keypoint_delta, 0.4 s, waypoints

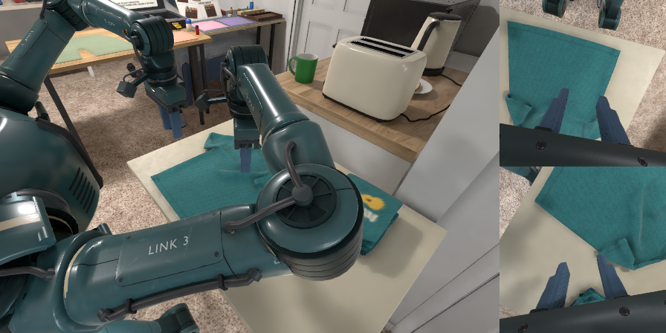R 0 366 429, 0 100 0, -6 0 100, 38. L -180 351 526, 0 100 1, -66 0 76, 38. Base. Camera 553, 2 67 74, 100 -3 0

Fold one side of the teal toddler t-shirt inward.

R513538528475500505526499497 L527528437501500497501499497 B500500500
